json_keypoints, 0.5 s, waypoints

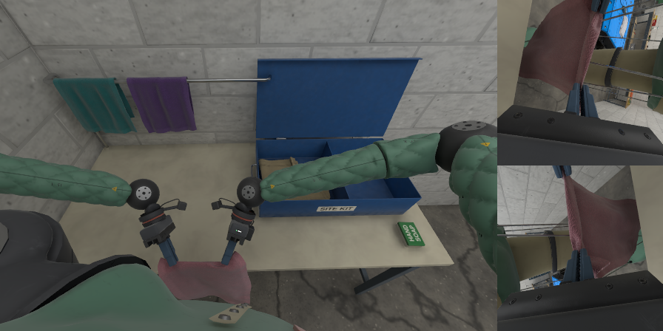R 293 160 223, -78 10 -62, 62 25 -74, 3. L 238 304 222, -50 -60 -62, -63 -25 74, 5. Base. Head 20 49. Camera 135 34 859, 61 22 -76, 34 -94 0
{"right": {"points": [386.8, 148.9, 296.8, 285.8, 157.4, 231.5, 300.3, 163.3, 214.0]}, "left": {"points": [297.0, 376.3, 296.6, 229.8, 300.6, 230.9, 245.3, 306.7, 212.6]}, "base": [0.0, 0.0, 0.000], "head": [0.351, 0.851]}

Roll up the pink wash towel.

{"right": {"points": [387.6, 148.0, 296.8, 286.2, 156.0, 232.0, 301.4, 162.3, 213.6]}, "left": {"points": [296.8, 376.5, 297.0, 229.1, 301.1, 231.6, 244.8, 307.4, 212.9]}, "base": [-0.1, 0.0, 0.000]}
